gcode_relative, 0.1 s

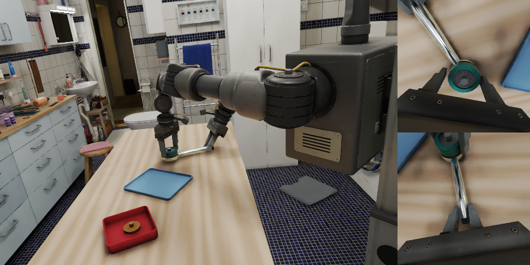R 611 40 18, 22 48 -85, 91 -41 0, 21. L 678 189 39, 0 2 -100, -35 94 1, 77. Base. Camera -274 780 506, 74 -58 -34, -65 -76 -10

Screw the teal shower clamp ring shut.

T1 G91 G1 X0.0 Y0.0 Z0.0 A0.0 B0.0 C0.0 S15.5
T2 G91 G1 X0.0 Y0.0 Z0.0 A0.0 B0.0 C0.0 S60.8
